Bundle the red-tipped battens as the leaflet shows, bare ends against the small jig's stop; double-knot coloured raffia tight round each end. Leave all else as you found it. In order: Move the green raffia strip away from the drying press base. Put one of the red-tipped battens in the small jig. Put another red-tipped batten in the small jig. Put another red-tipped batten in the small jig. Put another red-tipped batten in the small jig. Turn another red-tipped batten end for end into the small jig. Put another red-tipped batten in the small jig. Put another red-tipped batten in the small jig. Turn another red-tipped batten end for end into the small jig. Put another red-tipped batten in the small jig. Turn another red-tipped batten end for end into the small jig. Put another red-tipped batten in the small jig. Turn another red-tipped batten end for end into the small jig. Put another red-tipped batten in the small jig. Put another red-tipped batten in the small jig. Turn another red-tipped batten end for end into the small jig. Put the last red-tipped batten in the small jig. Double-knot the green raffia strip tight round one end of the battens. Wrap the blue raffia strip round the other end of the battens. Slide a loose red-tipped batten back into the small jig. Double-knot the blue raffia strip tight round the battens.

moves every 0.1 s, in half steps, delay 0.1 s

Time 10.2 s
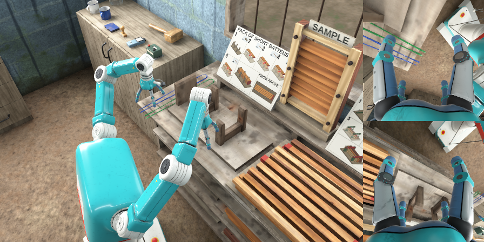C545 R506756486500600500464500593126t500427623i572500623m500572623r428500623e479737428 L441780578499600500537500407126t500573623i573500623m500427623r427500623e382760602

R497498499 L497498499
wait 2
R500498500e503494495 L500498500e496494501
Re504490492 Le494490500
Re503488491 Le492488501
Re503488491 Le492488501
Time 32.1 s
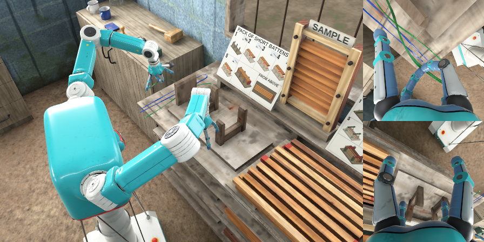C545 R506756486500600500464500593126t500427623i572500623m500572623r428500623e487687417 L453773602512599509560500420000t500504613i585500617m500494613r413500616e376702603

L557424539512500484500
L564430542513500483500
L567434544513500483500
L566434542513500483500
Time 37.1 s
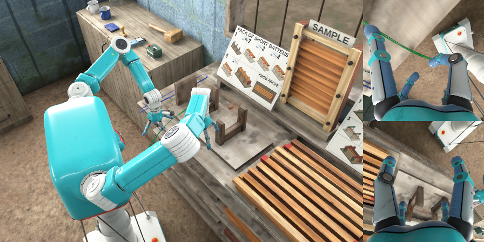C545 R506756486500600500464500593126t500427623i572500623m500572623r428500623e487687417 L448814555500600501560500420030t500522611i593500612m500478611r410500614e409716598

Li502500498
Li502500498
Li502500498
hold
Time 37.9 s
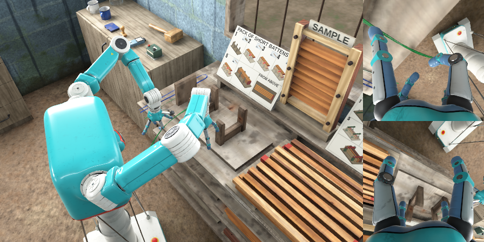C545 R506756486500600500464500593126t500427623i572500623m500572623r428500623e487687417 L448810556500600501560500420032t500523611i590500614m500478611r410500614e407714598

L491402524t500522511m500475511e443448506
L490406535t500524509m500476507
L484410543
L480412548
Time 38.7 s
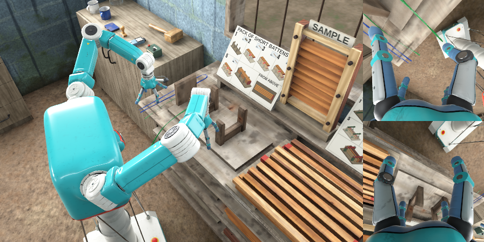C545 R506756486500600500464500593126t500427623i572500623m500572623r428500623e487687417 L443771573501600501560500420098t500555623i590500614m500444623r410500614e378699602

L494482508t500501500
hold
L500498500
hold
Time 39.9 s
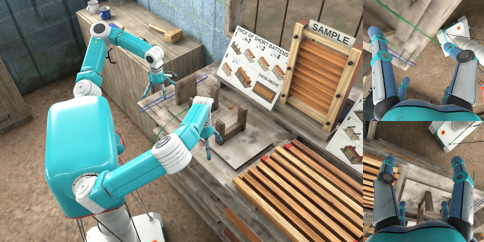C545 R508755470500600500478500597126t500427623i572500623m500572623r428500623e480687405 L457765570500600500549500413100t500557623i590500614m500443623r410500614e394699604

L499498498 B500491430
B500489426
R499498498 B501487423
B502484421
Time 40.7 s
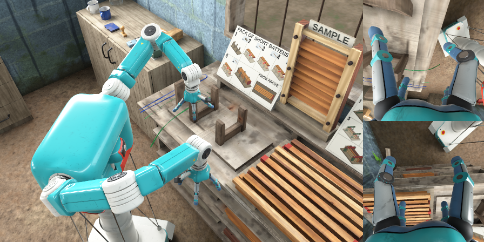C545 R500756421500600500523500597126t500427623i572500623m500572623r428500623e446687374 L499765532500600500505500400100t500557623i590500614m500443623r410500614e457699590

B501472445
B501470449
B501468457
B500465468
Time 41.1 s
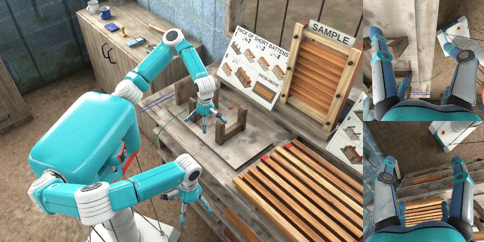C545 R491755402500600500541500591126t500427623i572500623m500572623r428500623e429687366 L511765511500600500486500401100t500557623i590500614m500443623r410500614e482699576

B499464478
L497496505 B498462484
R497494503 L495496504 B498462490
B502461493
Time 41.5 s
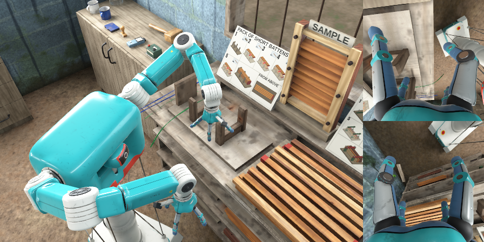C545 R488756394500600500548500588126t500427623i572500623m500572623r428500623e423687364 L516765502500600500478500402100t500557623i590500614m500443623r410500614e492699569

B513461497
R503502497 L503498497 B527461513
B539462519
B548463521
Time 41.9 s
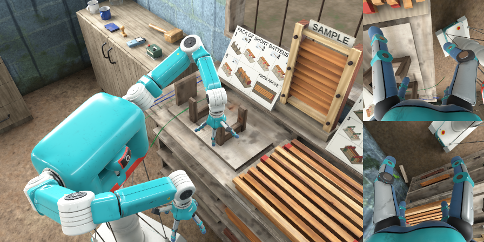C545 R487755387501600500552500585126t500427623i572500623m500572623r428500623e424687359 L521764494501600500473500404100t500557623i590500614m500443623r410500614e503699561

B553464522
L496496501 B553465522
B549466523
R499496503 B541467523
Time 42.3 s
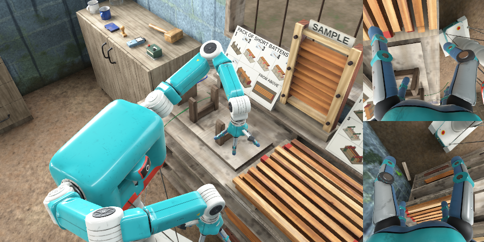C545 R510756374500600500553500585126t500427623i572500623m500572623r428500623e444687347 L544765480500600500473500404100t500557623i590500614m500443623r410500614e523699549

B530467523
B516467523
B504467525
B499467528
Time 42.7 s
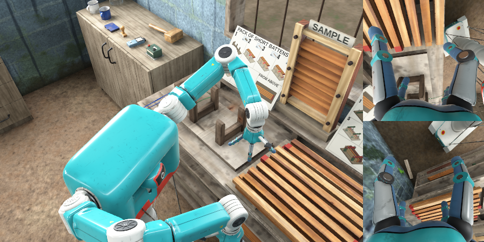C545 R522756366500600500553500585126t500427623i572500623m500572623r428500623e456687340 L556765473500600500473500404100t500557623i590500614m500443623r410500614e534699542

B497469518
B497470516
B497471521
B496471527
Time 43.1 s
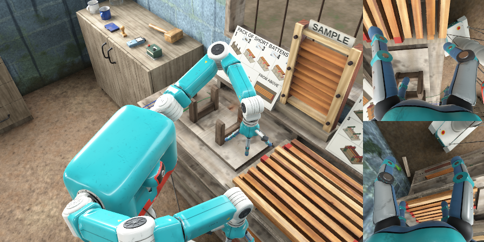C545 R527756372500600500546500589126t500427623i572500623m500572623r428500623e463687341 L553765481500600500480500402100t500557623i590500614m500443623r410500614e527699548

B496473530
B496475529
R501500497 B497476539
L499498503 B497477546
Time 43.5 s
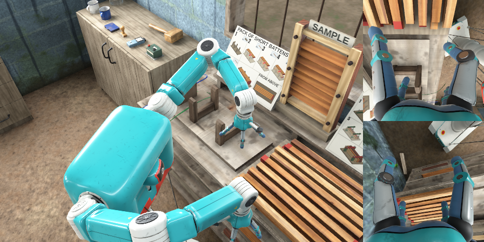C545 R532755381500600500538500593126t500427623i572500623m500572623r428500623e472687344 L548765492500600500489500401100t500557623i590500614m500443623r410500614e516699556

B497478552
R499496503 L499498503 B497481553
L500498500 B498483557
B499484563
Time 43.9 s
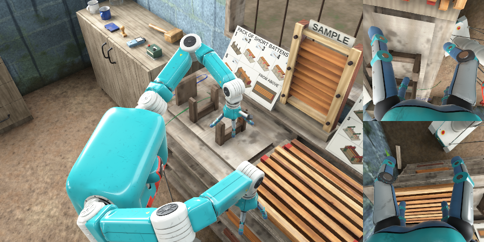C545 R539755397500600500523500597126t500427623i572500623m500572623r428500623e485687351 L537765508500600500505500400100t500557623i590500614m500443623r410500614e496699566

B498486571
R499498503 L499498503 B498488572
B499492569
B500494574
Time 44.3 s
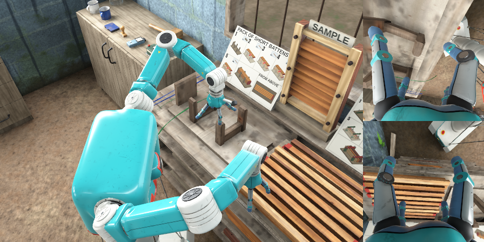C545 R545755419500600500503500600126t500427623i572500623m500572623r428500623e501687362 L520765527500600500525500403100t500557623i590500614m500443623r410500614e468699576

B501496582
B502498583
B502501581
R500498500 L500498500 B502504583
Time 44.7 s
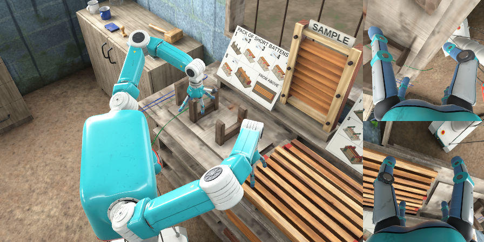C545 R546755444500600500480500598126t500427623i572500623m500572623r428500623e517687379 L498765544500600500546500411100t500557623i590500614m500443623r410500614e436699579

B502506586
B502509585
B502512584
B502515582
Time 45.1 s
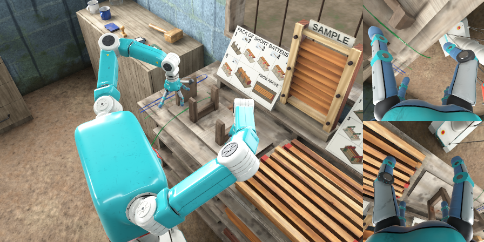C545 R543755472500600500456500590126t500427623i572500623m500572623r428500623e531687402 L470765557500600500567500426100t500557623i590500614m500443623r410500614e401699575

B501518578
B501521573
B500523572
B499526571
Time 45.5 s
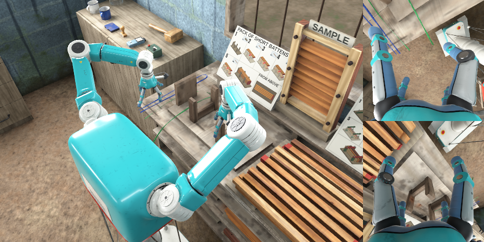C545 R533755499500600500434500575126t500427623i572500623m500572623r428500623e539687429 L441765563500600500584500446100t500557623i590500614m500443623r410500614e369699562

R500498500 B499529572
B500531575
R498498501 L498498501 B501534573
B502536570
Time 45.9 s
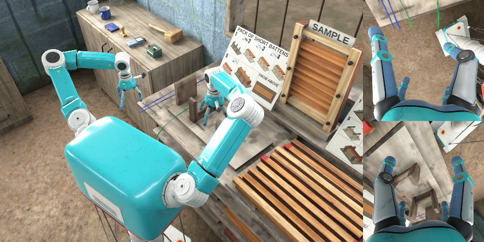C545 R519755519500600500419500559126t500427623i572500623m500572623r428500623e541687452 L416765561500600500594500465100t500557623i590500614m500443623r410500614e346699545

B503538568
B505541561
B506543550
L501498502 B506545538
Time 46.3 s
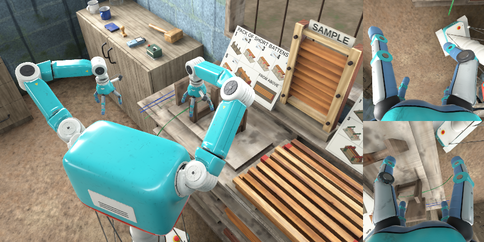C545 R500755536500600500408500539126t500427623i572500623m500572623r428500623e536687475 L390765554500600500599500488100t500557623i590500614m500443623r410500614e326699523

B506547529
B505548525
R500498500 L500498500 B504550519
B503551519
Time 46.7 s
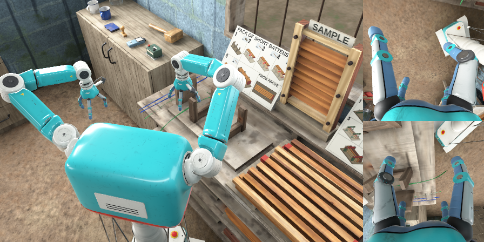C545 R486756547500600500403500525126t500427623i572500623m500572623r428500623e531687492 L375765548500600500600500503100t500557623i590500614m500443623r410500614e316699507

B503552519
B503553515
B502554507
B502555501
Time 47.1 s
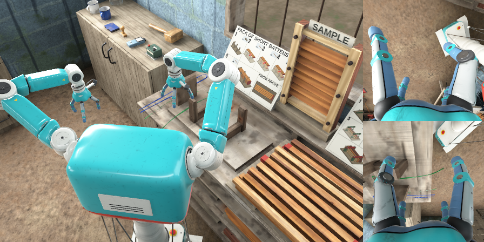C545 R478755552500600500401500517126t500427623i572500623m500572623r428500623e528687501 L367765543500600500599500511100t500557623i590500614m500443623r410500614e312699497

R503496495 L503496497 B501555503
hold
hold
hold
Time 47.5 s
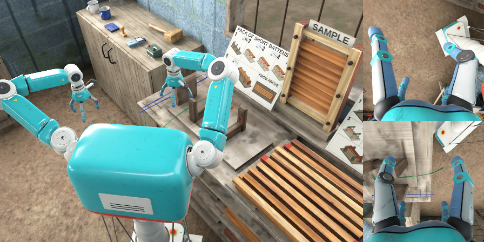C545 R478755552500600500401500516126t500427623i572500623m500572623r428500623e528687502 L367765543500600500599500512100t500557623i590500614m500443623r410500614e312699498

hold
R527498500500522500500t500502500i499500500m500499500r501500500 B500500500
R559498500500546500500t500510500i490500500m500490500r510500500
R568496497500554500500t500512500i488500500m500488500r512500500
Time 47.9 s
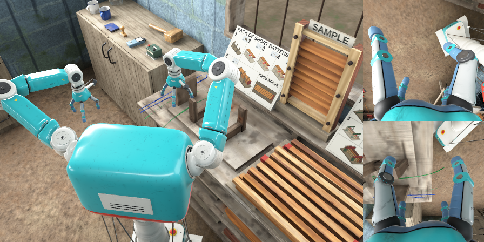C545 R480756553500600500403500523126t500428623i572500623m500572623r428500623e529687501 L367765544500600500599500511100t500557623i590500614m500443623r410500614e312699498

R571494498500554500500t500511500i489500500m500489500r511500500e537488478
R565496500500554500500t500507499i490500499m500490499r510500499e532488477
R564498503500554500500t500506500i489500500m500489500r511500500e529492480
R562498503500552500500t500505500i489500500m500489500r511500500e525494481
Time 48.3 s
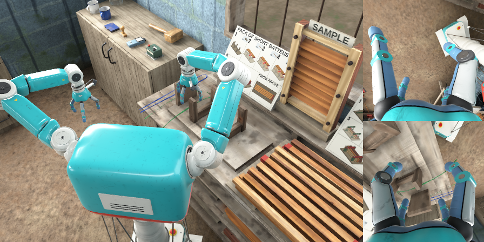C545 R494755552500600500417500556107t500440623i560500624m500560624r440500624e538685496 L367765543500600500599500511100t500557623i590500614m500443623r410500614e312699498

R556496503500552500500t500506500i488500500m500488500r512500500
R551496502499554498500t500507500i489500500m500489500r511500500
R552496504499554498500t500508500i489500500m500489500r511500500
R552496506500554500500t500508500i490500500m500490500r510500500
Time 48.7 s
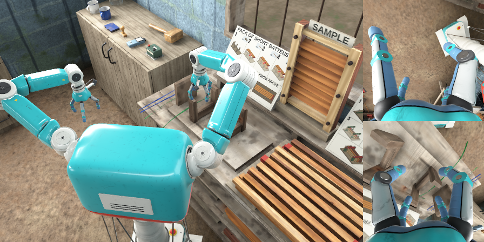C545 R508755553500600500450500587084t500448623i545500623m500545623r455500623e543684492 L367765544500600500599500511100t500557623i590500614m500443623r410500614e312699498

R552496504500552500500t500508500i495500500m500495500r505500500e515494487
R551498502500552500500t500509500i496500500m500496500r504500500e515498489
R550496505502552499500t500503500i494500499m500494499r506500499e524508490
R545498504500546500500t500513497i478500493m500478493r522500493e523512493
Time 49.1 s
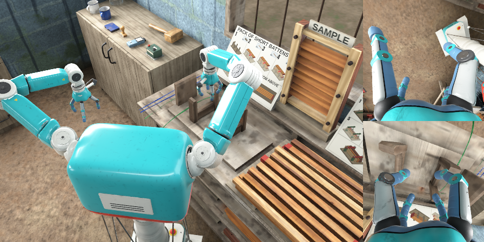C545 R519755554500600500489500599066t500458623i537500623m500537623r463500623e547683490 L367765544500600500599500511100t500557623i590500614m500443623r410500614e312699498

R535498504500536500500t500503500i498500500m500498500r502500500
R517498501499520498500t500514497i486500496m500486496r514500496
R504496499t500498501i511500503m500511503r489500503
Rt500498501
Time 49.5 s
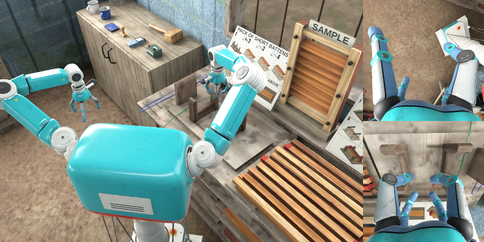C545 R527755555500600500516500599046t500467622i526500621m500526621r474500621e550685488 L367765544500600500599500511100t500557623i590500614m500443623r410500614e312699498

hold
R501496496
Ri502500500m500502500r498500500
L501498497
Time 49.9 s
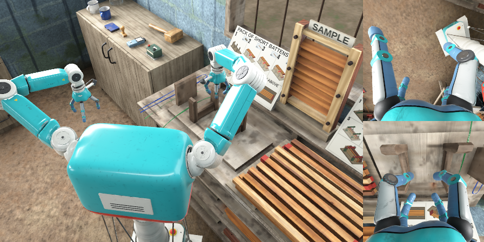C545 R527755555500600500515500599056t500465623i535500623m500535623r465500623e550685488 L367765544500600500599500512100t500557623i590500614m500443623r410500614e312699498

L510498497499500496500
R500498500 L526502496496498489500
L544506494496496480500
L562506491493496473500
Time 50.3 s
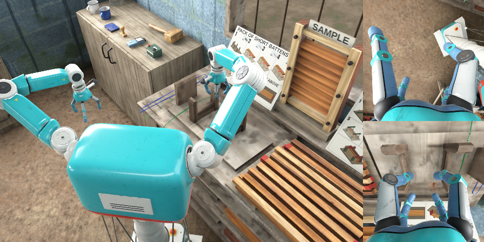C545 R527755555500600500515500599057t500465623i535500623m500535623r465500623e550685488 L370765543504600499599496512100t500557623i590500614m500443623r410500614e312699499

L580504487489494466500
L594500484487490460500
L606494483483484453500
L617488483479480448500
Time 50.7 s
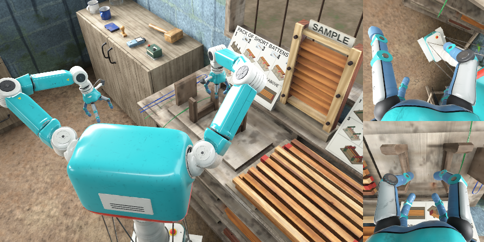C545 R527755555500600500515500599057t500465623i535500623m500535623r465500623e550685488 L387767541528596492595474519100t500557623i590500614m500443623r410500614e314701503

L622478488475474443500
L624468494470468440500
L620458501464460440500
L612452514458454440500
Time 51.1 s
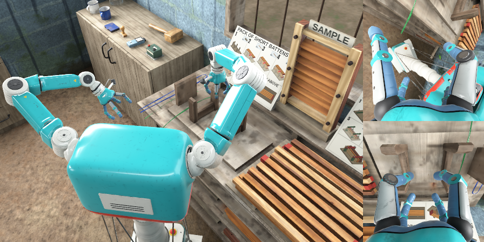C545 R527755555500600500515500599057t500465623i535500623m500535623r465500623e550685488 L414762538566574485572445543100t500557623i590500614m500443623r410500614e318706510

L600452529452448444500
L583458543447442448500e519546532
L566468554443438453500e518552530
L548484564440436458500e519558527
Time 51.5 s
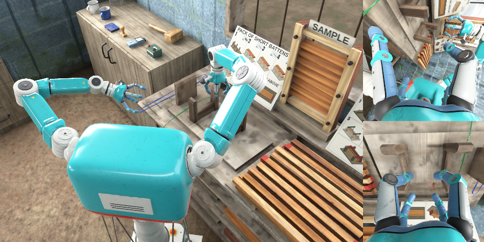C545 R527755555500600500515500599057t500465623i535500623m500535623r465500623e550685488 L437752544593537496524449582100t500557623i590500614m500443623r410500614e323715518

L531502570436436466500
L513528567433438475500
L501546561433440482500
L490562547435442487500e514566510
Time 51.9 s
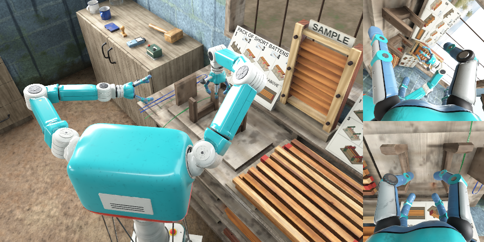C545 R527755555500600500515500599057t500465623i535500623m500535623r465500623e550685488 L444751557595520525477487597100t500557623i590500614m500443623r410500614e327727523

L485572532437448493500e513566506
L482580516439454499500e514560504
L480578504444460503500e513552502
L481574493449466506500e513548500
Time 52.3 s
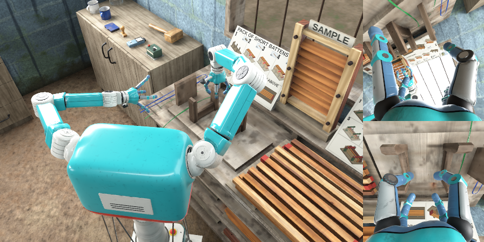C545 R527755555500600500515500599057t500465623i535500623m500535623r465500623e550685488 L441769568578536550438537569100t500557623i590500614m500443623r410500614e330740525

L481566485456472506500e512542498
L484554482462478506500e508532498
L488542481470484505500e506524498
L491528484480490504500e506516498
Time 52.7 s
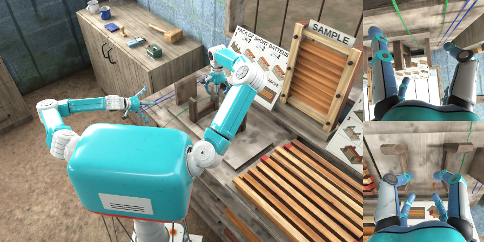C545 R527755555500600500515500599057t500465623i535500623m500535623r465500623e550685488 L437785565565558550424553538100t500557623i590500614m500443623r410500614e332749524

L494516489489494504500e502508499
L498504494e502506499
L499500496498500501500
L499496498
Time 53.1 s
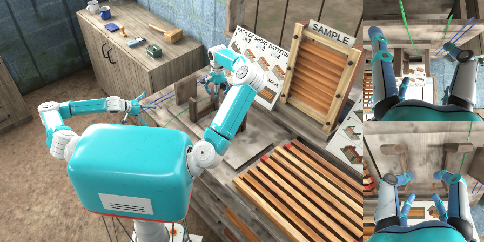C545 R527755555500600500515500599057t500465623i535500623m500535623r465500623e550685488 L435789563561564547421554528100t500557623i590500614m500443623r410500614e332752524

hold
hold
hold
L499498498
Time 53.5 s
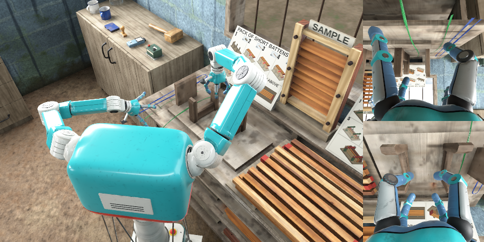C545 R527755555500600500515500599057t500465623i535500623m500535623r465500623e550685488 L435789563561564546421554528100t500557623i590500614m500443623r410500614e332751524

R499492498e519516500
R499482498e532524502 Le501496497
R501476497e532520502 L502500499e503494495
R499470498e527510504 Le504492494
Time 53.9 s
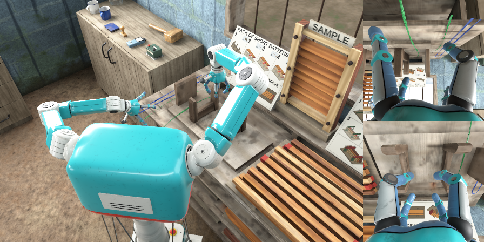C545 R527754555500600500515500599057t500465623i535500623m500535623r465500623e553687489 L435789563561564546421554528100t500557623i590500614m500443623r410500614e332751524

R499464498e522506503 Le504488492
R499462498e518500505 Le504486492
R501460497e516498503 Le503486491
R499458498e514496504 Le503486491
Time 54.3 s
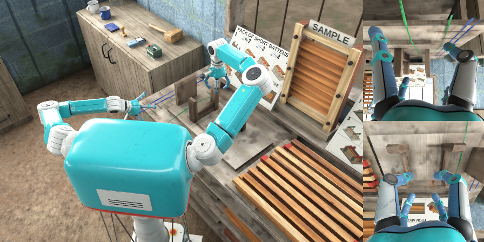C545 R527747555500600500515500599057t500465623i535500623m500535623r465500623e558689490 L436790563561564546421554528100t500557623i590500614m500443623r410500614e333748522

R499460498e512496505 L499498498e503486491
R499462498e510496505 Le504486492
R499466498e508498506 Le504488492
R499472498e506504506 L499496498e504490494
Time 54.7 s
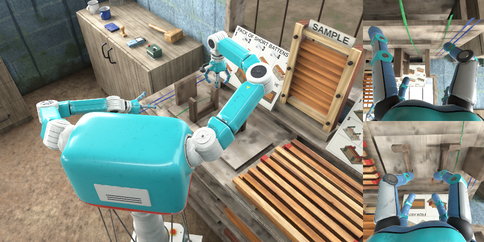C545 R527739555500600500516500599057t500465623i535500623m500535623r465500623e560688491 L435790563561564546421554528100t500557623i590500614m500443623r410500614e334745520

R499478498e506510504 Le503490495
R499484498e504514505 L499496498
Re502518506
hold
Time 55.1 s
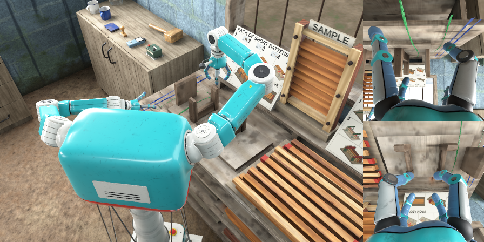C545 R527734555500600500516500599057t500465623i535500623m500535623r465500623e561689492 L435789563561564546421554528100t500557623i590500614m500443623r410500614e334743519

hold
R499496498
hold
R501496497
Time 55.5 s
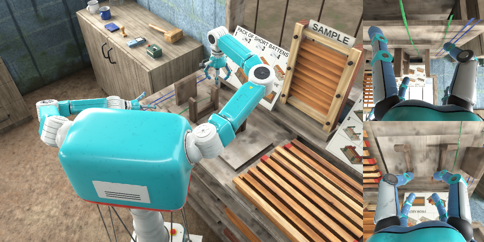C545 R527734555500600499516501599057t500465623i535500623m500535623r465500623e561691493 L435790563561564546421554528100t500557623i590500614m500443623r410500614e334743519

R504490492503496501500
R508490487503494501500
R513516483
R516548484
